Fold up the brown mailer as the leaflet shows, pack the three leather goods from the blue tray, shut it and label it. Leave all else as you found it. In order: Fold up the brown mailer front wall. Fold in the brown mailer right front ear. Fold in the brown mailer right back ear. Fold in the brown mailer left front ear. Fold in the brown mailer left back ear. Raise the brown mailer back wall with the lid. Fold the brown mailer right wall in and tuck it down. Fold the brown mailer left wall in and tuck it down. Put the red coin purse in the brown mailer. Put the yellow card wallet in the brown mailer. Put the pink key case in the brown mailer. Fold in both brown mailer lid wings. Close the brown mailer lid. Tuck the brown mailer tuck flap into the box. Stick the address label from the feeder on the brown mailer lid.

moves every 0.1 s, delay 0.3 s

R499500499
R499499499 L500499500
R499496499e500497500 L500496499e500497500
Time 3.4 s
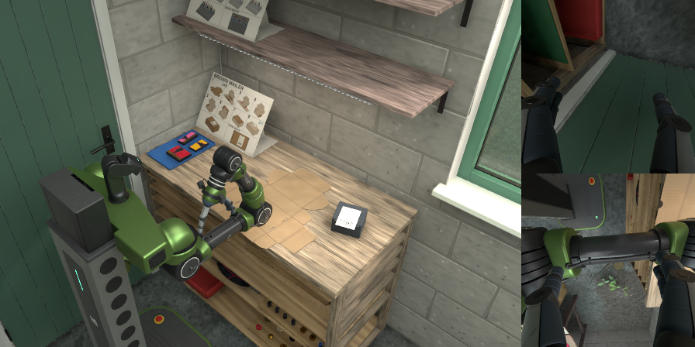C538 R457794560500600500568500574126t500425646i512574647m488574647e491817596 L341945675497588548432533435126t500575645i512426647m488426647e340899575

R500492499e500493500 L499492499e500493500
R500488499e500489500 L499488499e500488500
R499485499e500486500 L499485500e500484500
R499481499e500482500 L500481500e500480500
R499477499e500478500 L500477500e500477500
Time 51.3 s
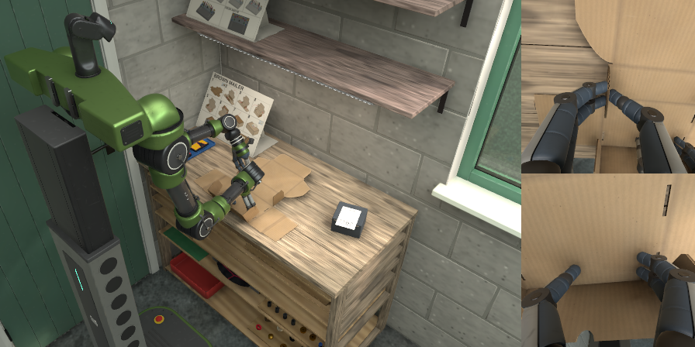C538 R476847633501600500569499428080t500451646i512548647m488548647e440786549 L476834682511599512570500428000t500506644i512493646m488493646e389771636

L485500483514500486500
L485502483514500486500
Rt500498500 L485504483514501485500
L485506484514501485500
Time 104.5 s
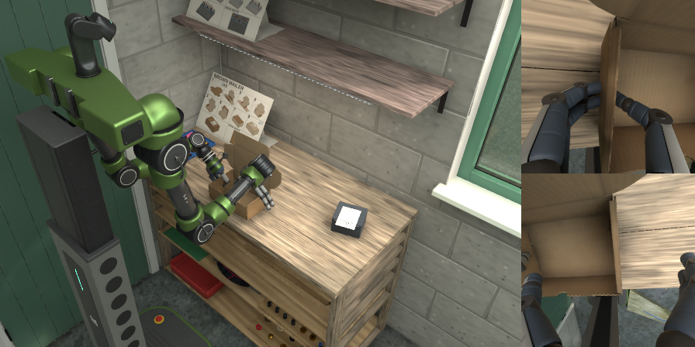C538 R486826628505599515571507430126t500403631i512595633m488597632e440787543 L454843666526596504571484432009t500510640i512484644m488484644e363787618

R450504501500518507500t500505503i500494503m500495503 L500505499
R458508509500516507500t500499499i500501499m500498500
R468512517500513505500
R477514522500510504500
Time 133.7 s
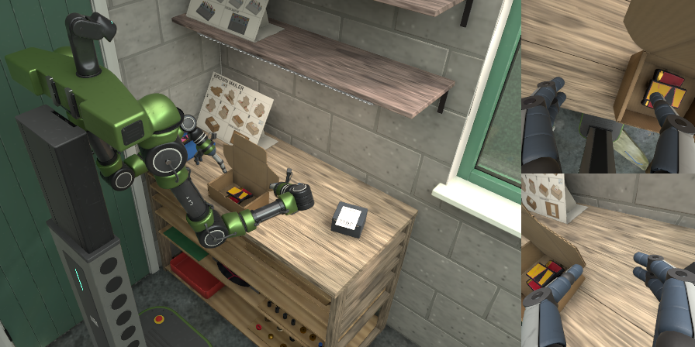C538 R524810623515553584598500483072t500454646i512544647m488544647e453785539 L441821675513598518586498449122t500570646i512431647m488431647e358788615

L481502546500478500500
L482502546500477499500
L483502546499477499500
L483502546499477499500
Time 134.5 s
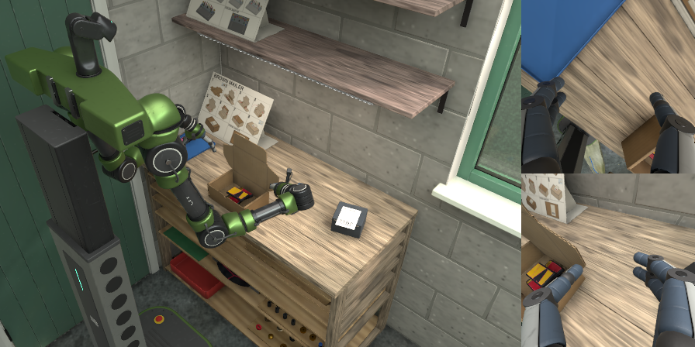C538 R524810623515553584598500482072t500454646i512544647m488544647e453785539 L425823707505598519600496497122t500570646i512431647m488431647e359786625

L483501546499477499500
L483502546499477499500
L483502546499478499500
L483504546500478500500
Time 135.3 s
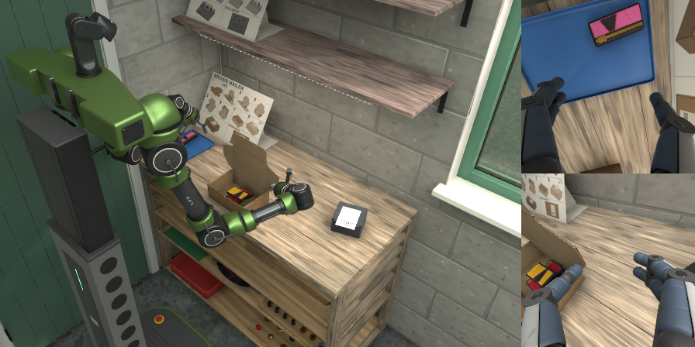C538 R524810623515553584598500482072t500454646i512544647m488544647e453785539 L413825739496599516587495549122t500570646i512431647m488431647e364778643

L487509535500482500500
L490506525500487500500
L493503516501491500500
L496501507
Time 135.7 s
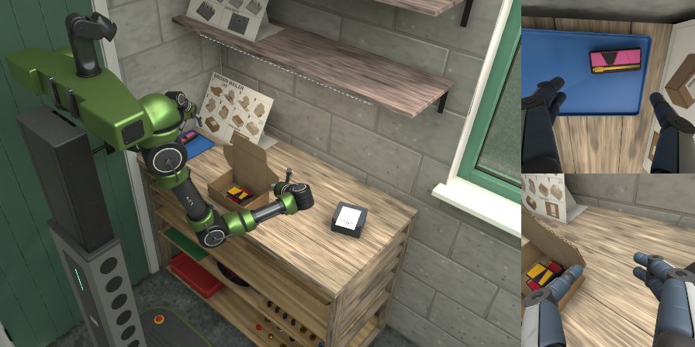C538 R524810623515553584598500482072t500454646i512544647m488544647e453785539 L408829755493599513571496570122t500570646i512431647m488431647e366771655

hold
hold
hold
L497511502t500499500m500501500
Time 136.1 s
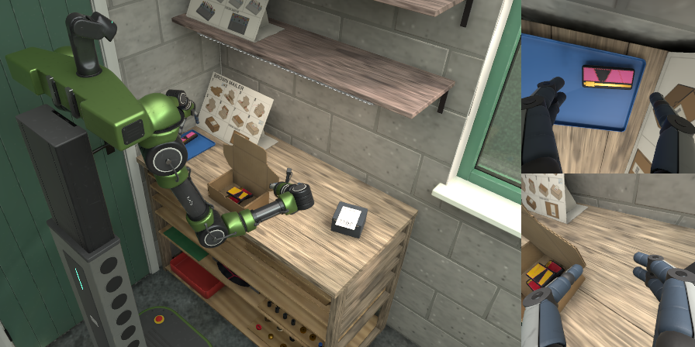C538 R524810623515553584598500482072t500454646i512544647m488544647e453785539 L405831762491599512561496579122t500570646i512431647m488431647e368766661

L494522504500499500500t500495501i500503501m500504501
L493529505t500499500i500501500m500501500
L494528504t500496501i500503501m500503501
L496525502500500499500t500499499i500501499m500501499
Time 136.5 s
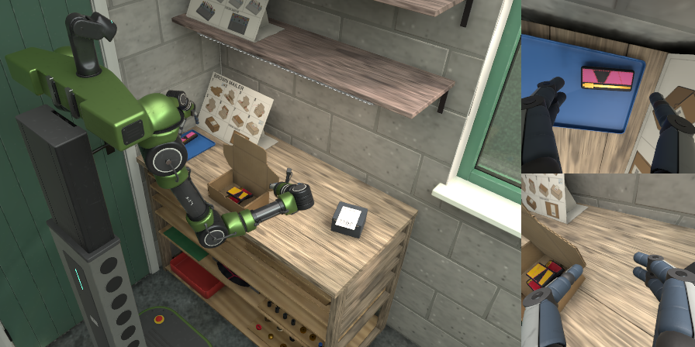C538 R524810623515553584598500482072t500454646i512544647m488544647e453785539 L405833763491599512561496579121t500570646i512431647m488432647e368765661

L497521500t500499500i500501500m500501500
L495514496t500496501i500503501m500504501
L494507492500500500500t500501500i500500499m500499500
L493503491498500502500t500501499i500500499
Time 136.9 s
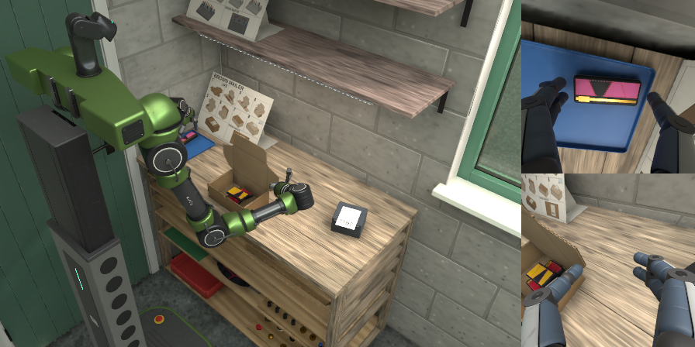C538 R524810623515553584598500482072t500454646i512544647m488544647e453785539 L403843765492599512560496580115t500566646i512434647m488435647e368761666

L494504491496500503500i500499499m500498499
hold
L498502497498500502500
hold
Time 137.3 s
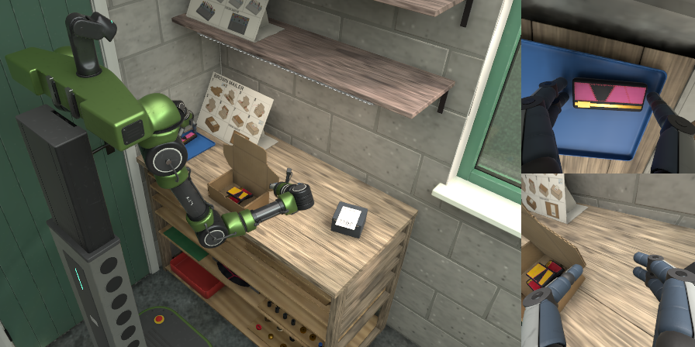C538 R524810623515553584598500482072t500454646i512544647m488544647e453785539 L401845763491599510560497580114t500566646i512435647m488435647e368761666

L499500498500500500500
hold
hold
Lt500495500i500504500m500505500
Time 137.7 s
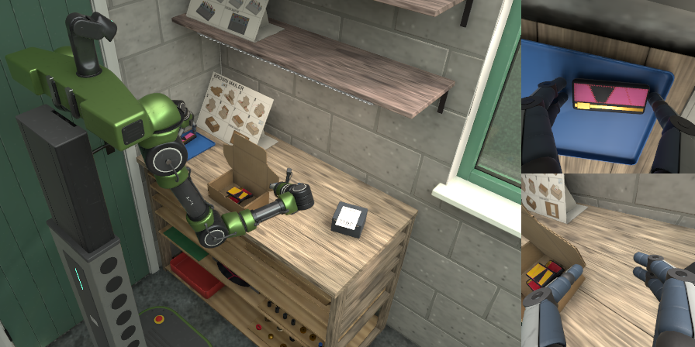C538 R524810623515553584598500482072t500454646i512544647m488544647e453785539 L401846762488599507560501580115t500567645i512434647m488434646e369759668

Lt500487500i500512500m500513500
Li500512500
Li500507500m500514501
Lt500497501i500502501m500502501
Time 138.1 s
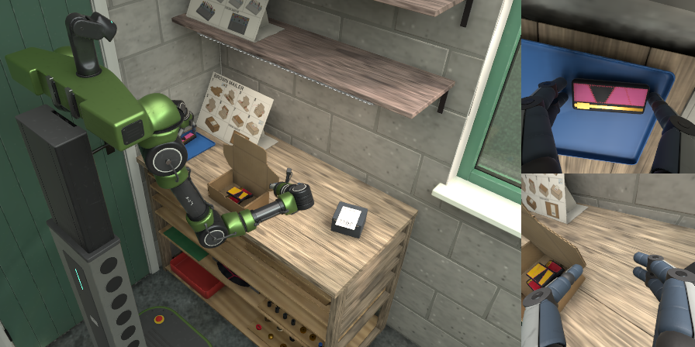C538 R523810623515553584598500482072t500454646i512544647m488544647e453785539 L401846762489599507560501580112t500564645i512436647m488435646e369759668

Lt500493502i500505502m500505502
Lt500489502i500508502m500507502
Lt500488502i500509502m500509502
Li500510501
Lt500490501
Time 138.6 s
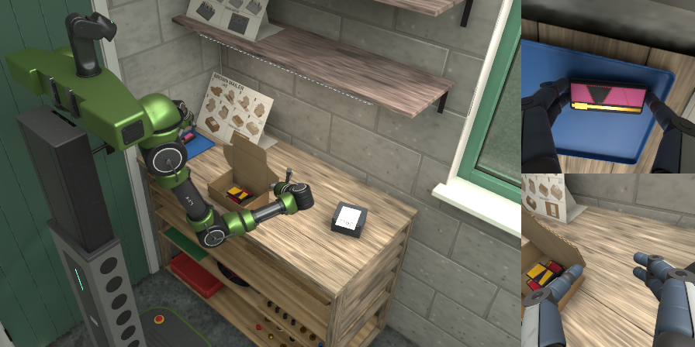C538 R524810623515553584598500482072t500454646i512544647m488544647e453785539 L401846762489599507560501580104t500560645i512439646m488439646e369759668

L499498498m500510501
L499493498
L500486498
L501476496
L501468492
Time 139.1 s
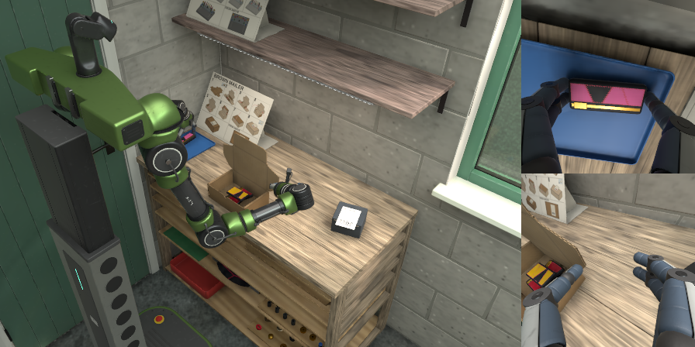C538 R524810623515553584598500482072t500454646i512544647m488544647e453785539 L401846762489599507560501580103t500559645i512439647m488439646e369759668

L502461487
L503458484
L502469487
L501483492
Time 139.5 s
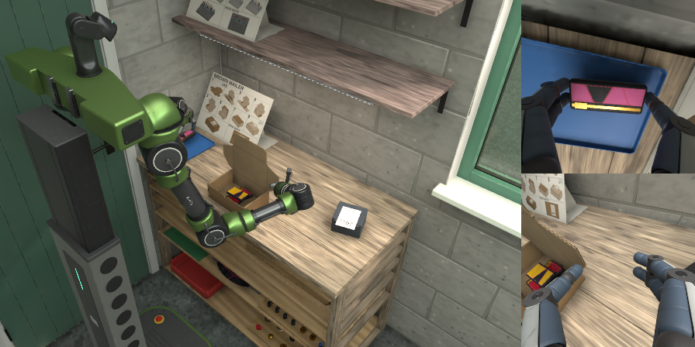C538 R524810623515553584598500482072t500454646i512544647m488544647e453785539 L401840761489599508560501580103t500560645i512440647m488440646e367764663

hold
hold
hold
L505498485500508500500
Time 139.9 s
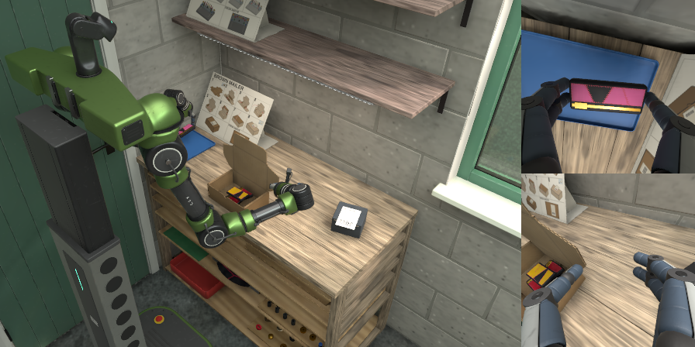C538 R523810623515553584598500482072t500454646i512544647m488544647e453785539 L402829757489599508560500580103t500560645i512440647m488440646e366769657

L512496469501515500500
L517495457501521500500
L519494454502522500500
L519495454501523500500
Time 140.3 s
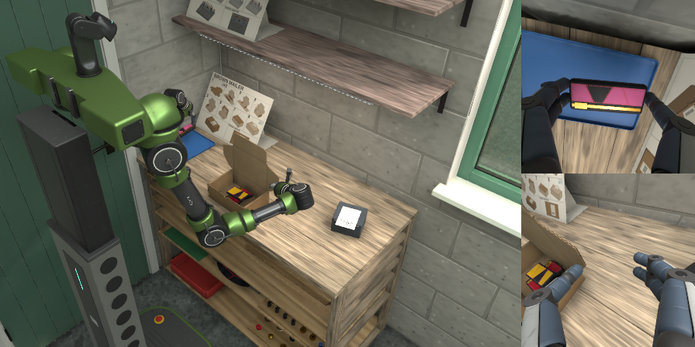C538 R524810623515553584598500482072t500454646i512544647m488544647e453785539 L402829756489599508562501579103t500560645i512440647m488440646e366770657

L518495455501523500500
L518495456501523500500
L518495456501522500500
L518495455501522500500
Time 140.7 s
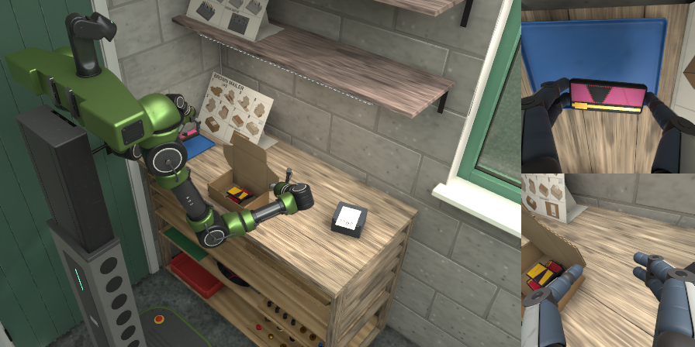C538 R523810623515553584598500482072t500454646i512544647m488544647e453785539 L409827741491599513580499560103t500560645i512440647m488440646e364778645

L518495455501523500500
L518495455501523499500
L518496455500523499500
L518496455500522500500
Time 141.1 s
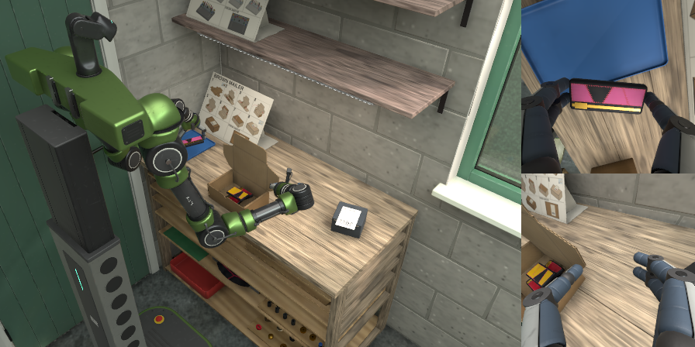C538 R524810623515553584598500482072t500454646i512544647m488544647e453785539 L415826726495599516593499537103t500560645i512440647m488440646e362783634

L518495456501522500500
L519495456501522500500
L518495455501523500500
L518495455500523500500
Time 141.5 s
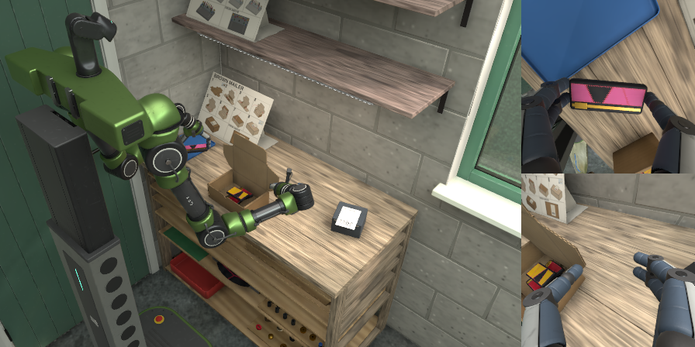C538 R524810623515553584598500482072t500454646i512544647m488544647e453785539 L422824711500598518600498510103t500560645i512440647m488440646e360785626

L518495455501523500500
L520496456501522500500
L522496456501521500500
L527496457500519500500
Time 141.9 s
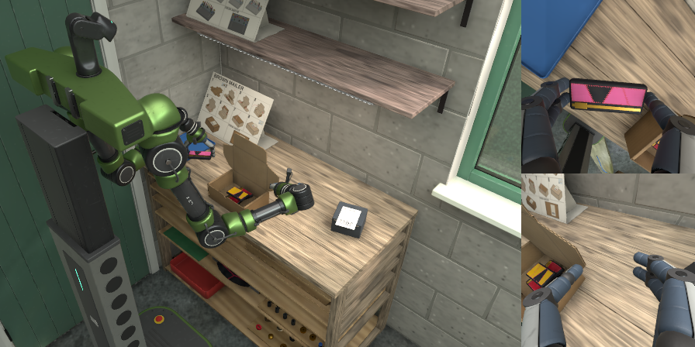C538 R524810623515553584598500482072t500454646i512544647m488544647e453785539 L428823695505598519598499483103t500560645i512440647m488440646e358787620

L531496458500518499500
L537496458500516499500
L542497459500514499500
L546497459500513500500
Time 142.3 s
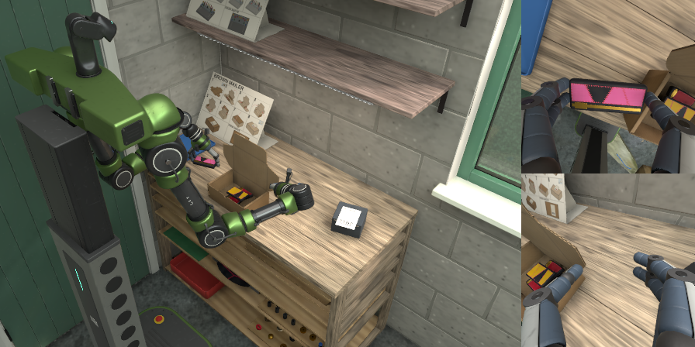C538 R524810623515553584598500482072t500454646i512544647m488544647e453785539 L436821680509598519591500458103t500560645i512440647m488440646e357788616

L549497459500512500500
L549499460500511500500
L547502462500510499500
L537513470500508499500
